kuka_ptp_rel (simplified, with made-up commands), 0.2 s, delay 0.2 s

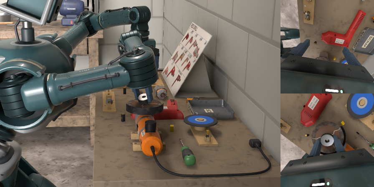R joints 103 2 -86 99 -91 78 -136, 373 136 921, 20 27 -94, 82 -58 1, 40. L joints 131 69 -109 118 112 -101 -38, 360 302 964, 0 0 -100, 100 6 0, 110. Torso joints 253. Base. Camera 337 -1363 1367, 2 96 -28, 100 -1 1

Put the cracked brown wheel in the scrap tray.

R: PTP_REL {A1 1.25, A2 0.46, A3 1.37, A4 -0.04, A5 1.73, A6 1.51, A7 -0.44}
R: GRIP(0.3)
L: PTP_REL {A1 -0.31, A2 -0.98, A3 0.24, A4 0.19, A5 0.34, A6 0.55, A7 1.04}
